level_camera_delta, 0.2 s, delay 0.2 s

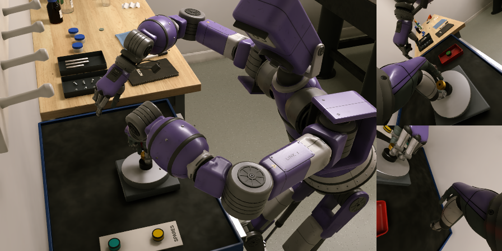R -256 764 1082, -33 94 8, -50 -10 -86, 35, tips 16 12 124, 15 81 125, 6 43 74, -10 40 66. L -126 795 904, 0 100 -1, 35 -1 -94, 28, tips 16 -25 124, 24 -68 125, 6 -68 125, -10 -40 62. Base. Camera 888, 0 61 79, 100 1 0

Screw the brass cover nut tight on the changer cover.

R500500500500500500501t500500500i500500500m500500500r500500500 L500500501500412501500t500500500i500500500r500500503 B500500500
